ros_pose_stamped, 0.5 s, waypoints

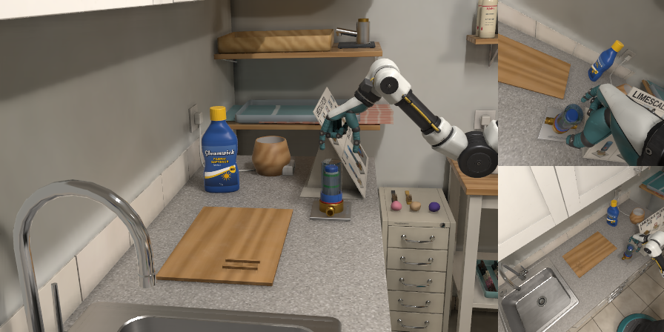R 563 -335 193, 7 12 -99, 91 -40 1, 52, tips 15 1 124, 16 92 126, 7 44 74, -10 40 66, -21 39 60. Base. Camera 740 1132 603, 4 -95 -30, -100 -3 -4
pose: {position: {x: 0.5634, y: -0.3353, z: 0.1929}, orientation: {x: -0.836, y: -0.545, z: -0.061, w: 0.034}}
gripper: {position: 0.0517}
thumb: {thumb_x: 0.0148, thumb_y: 0.0012, thumb_z: 0.1244}
index: {index_x: 0.0155, index_y: 0.0923, index_z: 0.1257}
middle: {middle_x: 0.0065, middle_y: 0.0436, middle_z: 0.0744}
ring: {ring_x: -0.0101, ring_y: 0.0399, ring_z: 0.0659}
little: {little_x: -0.0211, little_y: 0.0392, little_z: 0.0596}
base: {forward: 0.0000, left: 0.0000, turn_left: 0.000}

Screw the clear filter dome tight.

pose: {position: {x: 0.5320, y: -0.3275, z: 0.2211}, orientation: {x: -0.834, y: -0.518, z: -0.160, w: 0.099}}
thumb: {thumb_x: 0.0153, thumb_y: 0.0009, thumb_z: 0.1244}
index: {index_x: 0.0155, index_y: 0.0921, index_z: 0.1257}
middle: {middle_x: 0.0066, middle_y: 0.0436, middle_z: 0.0737}
ring: {ring_x: -0.0102, ring_y: 0.0394, ring_z: 0.0651}
little: {little_x: -0.0214, little_y: 0.0392, little_z: 0.0589}
base: {forward: -0.0001, left: 0.0002, turn_left: 0.000}
